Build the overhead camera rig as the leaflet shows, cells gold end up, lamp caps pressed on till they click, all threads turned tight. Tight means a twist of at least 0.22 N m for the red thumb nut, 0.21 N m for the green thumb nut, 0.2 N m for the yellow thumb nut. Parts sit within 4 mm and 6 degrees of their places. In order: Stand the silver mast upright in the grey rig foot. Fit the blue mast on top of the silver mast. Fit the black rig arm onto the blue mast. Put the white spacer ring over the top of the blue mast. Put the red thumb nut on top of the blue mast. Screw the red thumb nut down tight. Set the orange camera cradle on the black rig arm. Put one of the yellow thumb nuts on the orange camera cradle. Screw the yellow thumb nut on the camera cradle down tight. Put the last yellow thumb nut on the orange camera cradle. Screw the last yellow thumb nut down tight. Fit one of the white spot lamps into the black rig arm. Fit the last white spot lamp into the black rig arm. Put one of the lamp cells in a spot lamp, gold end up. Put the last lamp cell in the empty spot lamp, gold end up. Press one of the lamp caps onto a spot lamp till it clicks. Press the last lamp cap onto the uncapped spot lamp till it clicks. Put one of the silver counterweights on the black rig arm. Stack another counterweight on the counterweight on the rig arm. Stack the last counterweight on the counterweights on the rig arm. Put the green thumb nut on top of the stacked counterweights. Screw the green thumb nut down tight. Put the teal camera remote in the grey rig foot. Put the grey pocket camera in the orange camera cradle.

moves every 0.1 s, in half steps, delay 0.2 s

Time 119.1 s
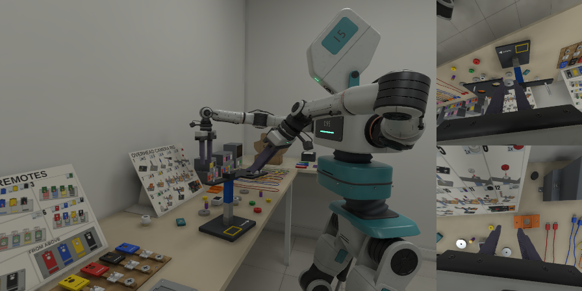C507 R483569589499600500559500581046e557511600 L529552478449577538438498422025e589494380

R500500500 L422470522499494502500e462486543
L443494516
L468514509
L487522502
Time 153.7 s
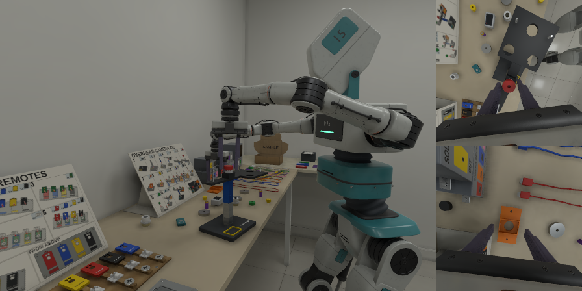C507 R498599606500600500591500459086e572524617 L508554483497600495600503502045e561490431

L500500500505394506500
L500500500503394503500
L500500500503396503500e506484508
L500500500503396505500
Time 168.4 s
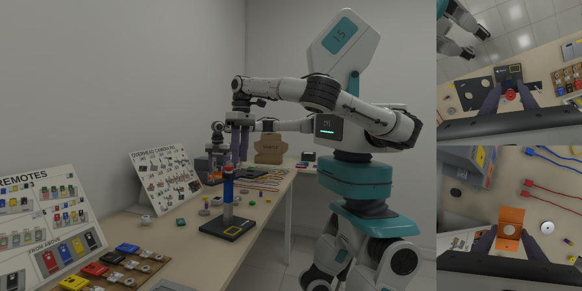C507 R499585601499600500597501477066e573520619 L520546474497600497440495420045e565491415

R528440429498466499500 L586516438
R530448423498466499500 L586516438501500496500e554510425
R531454419500464500500 L583516440501500496500e559510428
R532462416500466500500 L583518441502500494500e563516431
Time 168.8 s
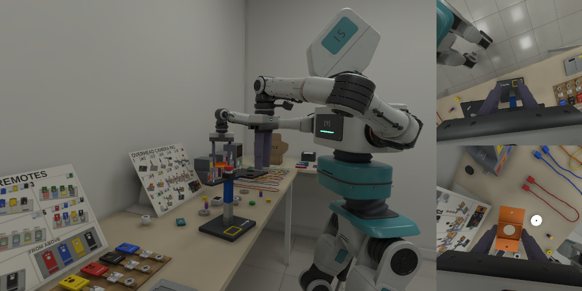C507 R504570587498600500600502503066e573515619 L538549460498600498440497420045e574493396

R533466412498466499500 L581516441
R535472412498466499500e478486477 L573514445501500496500
R535476412500466500500e478480475 L562512454
R535478412500466500500e473486467 L542508471
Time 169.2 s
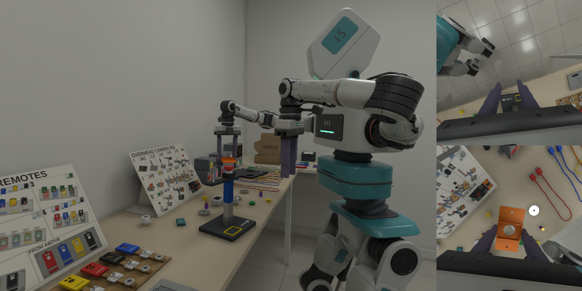C507 R511561569498600500596502529066e569512615 L556552447499600500440499420045e588497380

R534480410498466499500e473486465 L521504486
R534480410498466499500e474470461 L508502494
R536480410498466499500e474470456
R536480410498466501500
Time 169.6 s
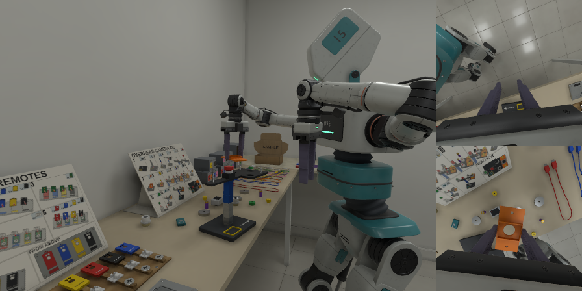C507 R519556549498600499585502553066e563509608 L566554440500600500440500420045e598500373

R534484410498466501500
R533490412498472499500
R531498418498478499500
R522514440500488500500
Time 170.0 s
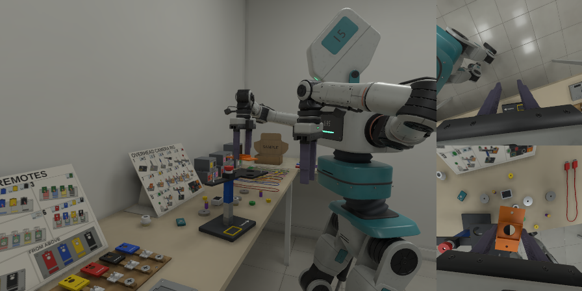C507 R527551529498600498568503573066e557504597 L566554440500600500440500420045e598500373

R514526467500496500500
R506524487
R501516498
R499510502
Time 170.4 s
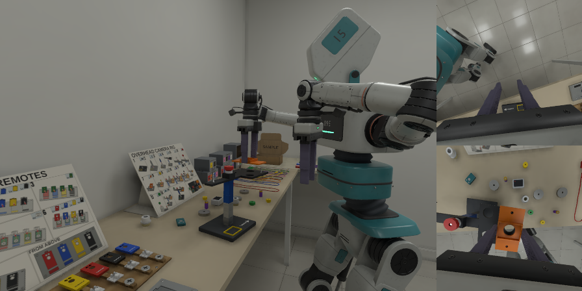C507 R532554515498600498560503580066e552504588 L566554440501600500440500420045e598500373

hold
hold
R500498500
hold
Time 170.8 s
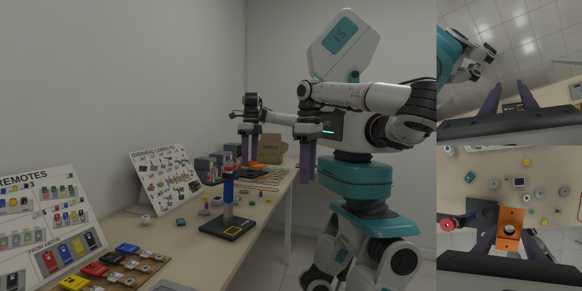C507 R532556515498600497560503580066e552505588 L566554440501600500440500420045e598500373

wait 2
R502500499
R504502499
R504504499
R504506499
R504506499
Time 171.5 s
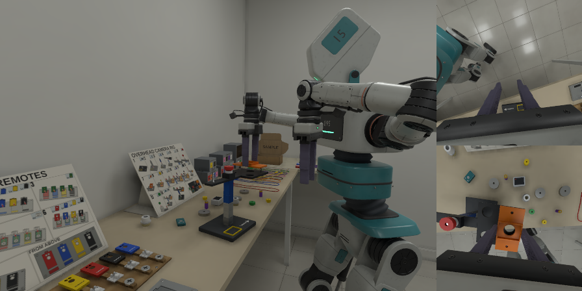C507 R533557515498600497560503580066e552505588 L566554440501600500440500420045e598500373

R502506501
R500508500
R500510500498498499500
R500510500
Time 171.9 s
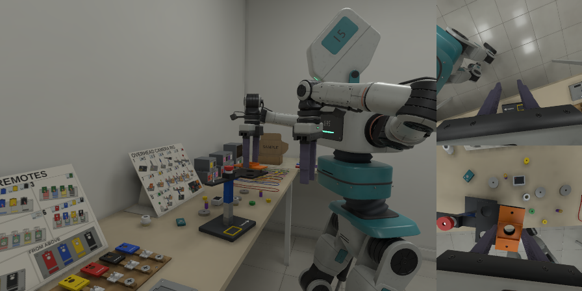C507 R533558515498600497560503580066e552506588 L566554440501600500440500420045e598500373

R500508500500500500500
R500508500
R500510500
R500510500
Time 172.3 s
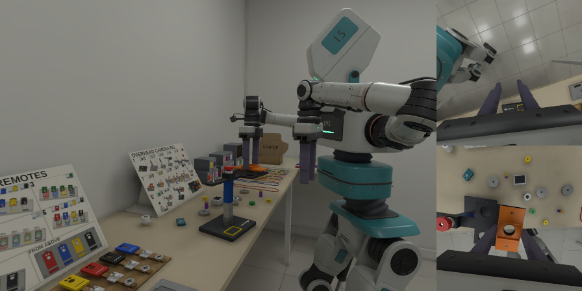C507 R533560515498600497559504581066e552507589 L566554440501600500440500420045e598500373

R500508500
R498506499
hold
hold
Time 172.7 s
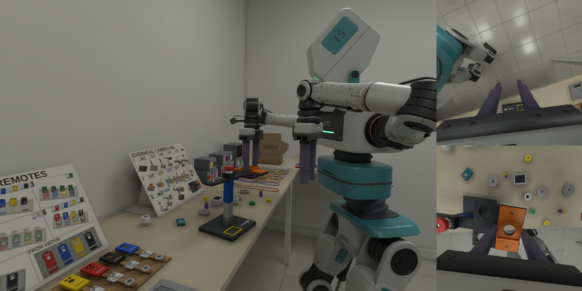C507 R533562515498600497559504581066e552508589 L566554440501600500440500420045e598500373

hold
R501500498500500500510
R501500498500500500509
hold
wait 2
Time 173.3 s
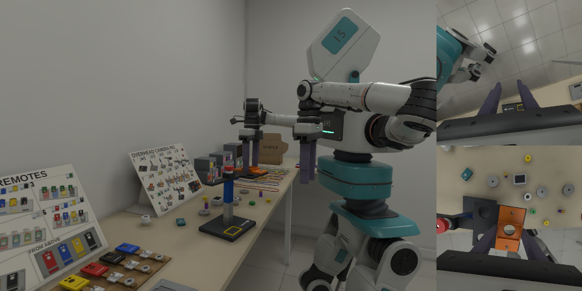C507 R533562515498600497559503580066e552508589 L566554440501600500440500420045e598500373

hold
R499490502
R499472502
R506460508500494500470
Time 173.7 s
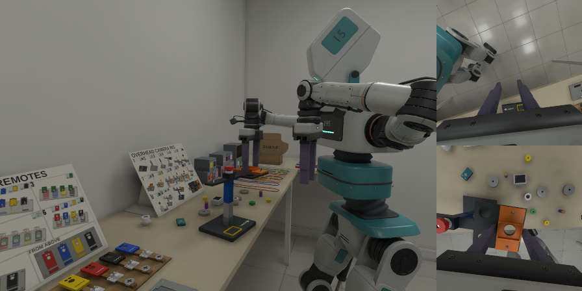C507 R533562515498600497559504580075e552508589 L566554440501600500440500420045e598500373

R515462519500480500500
R524472532500464500500
R528484540502450501500
R531492543502440501500e521490540
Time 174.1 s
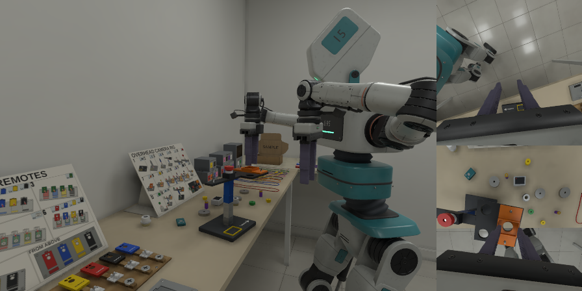C507 R535555517498600497554504584045e553505590 L566554440501600500440500420045e598500373

R531496543502436499500e526480544
R531500543501436498500
R531502543501436498500
R530502545502436501500
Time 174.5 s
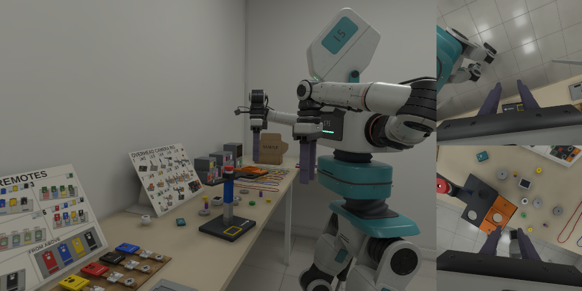C507 R541553526499600497513503599045e558503599 L566554440501600500440500420045e598500373

R531504543502436501500
R533506543502436499500
R531508543502436499500
R529514542502436501500
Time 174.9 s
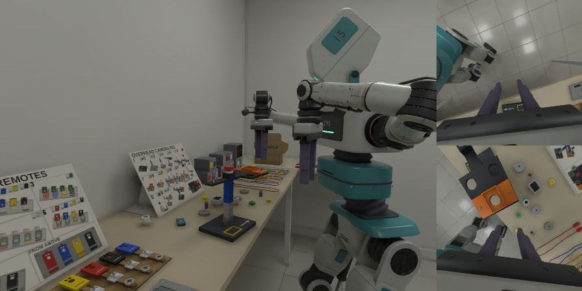C507 R548553535500600498465502594045e564506608 L566554440501600500440500420045e598500373

R527518542500436500500
R526524539500436500500
R525528535502436501500
R522534530502436501500e533512529
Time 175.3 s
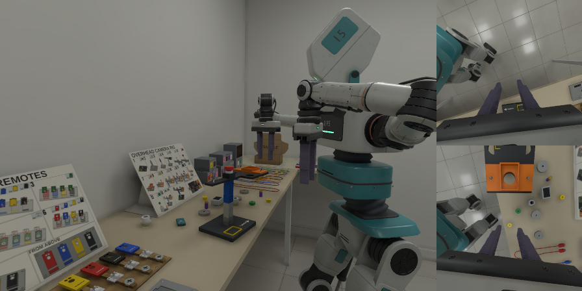C507 R555556545500600499425501566045e570510616 L566554440501600500440500420045e598500373

R518542524500436500500
R511556518500444500500
R507576511500458500500
R505592506500474500500
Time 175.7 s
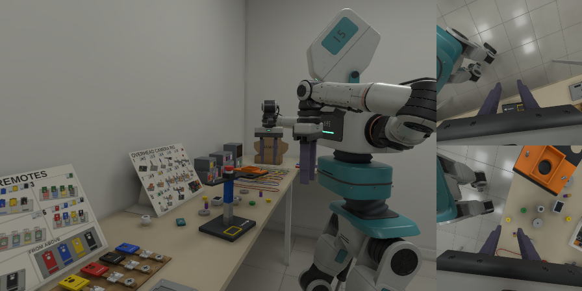C507 R560565552500600499401500517045e579515624 L566554440501600500440500420045e598500373

R501598502
R500594500500498500500
R500582500
R500562500499500502500
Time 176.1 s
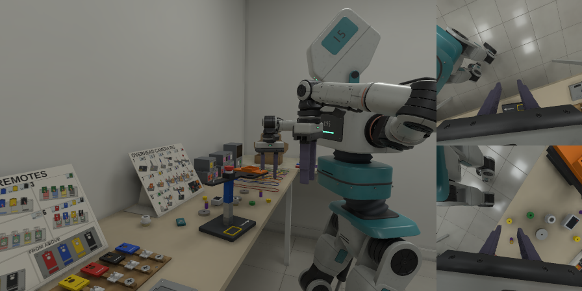C507 R561583553501600500400501501045e582522625 L566554440501600500440500420045e598500373

R500536500
R500516500
hold
hold
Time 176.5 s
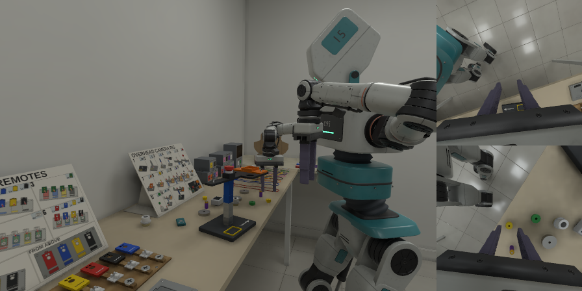C507 R561597553500600500400500501045e583527625 L566554440501600500440500420045e598500373

hold
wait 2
R502520501
R502540501
R502546501502500501500
